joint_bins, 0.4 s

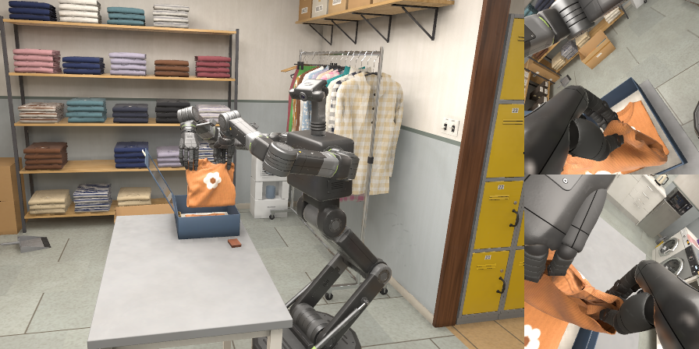R joints 92 35 -61 81 105 -83 -29, 521 -106 283, 1 5 -100, 22 98 5, 4, tips 15 35 125, 23 53 127, 4 55 126, -12 47 122, -28 49 109. L joints 103 16 -75 93 112 -74 -19, 386 -79 282, 1 5 -100, 15 99 5, 5, tips 16 -37 124, 23 -56 126, 4 -57 126, -13 -51 122, -27 -51 109. Torso joints 273. Base. Camera 998 1548 713, -41 -87 -26, -91 42 4

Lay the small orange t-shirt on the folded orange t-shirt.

128 128 128 128 128 128 128 0 128 128 128 128 128 128 128 128 128 128 128 128 128 128 128 128 128 128 128 128 128 128 0 128 128 128 128 128 128 128 128 128 128 128 128 128 128 128 128 128 128 128
